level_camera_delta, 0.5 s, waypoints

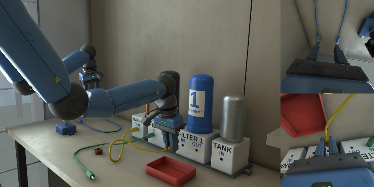R 112 352 856, 15 98 14, -68 0 74, 16. L -242 252 1292, -1 95 31, -84 16 -52, 47. Base. Camera 410, 0 19 98, 100 -1 0

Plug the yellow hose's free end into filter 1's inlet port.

R517501507500500500484 L500500500 B500500500
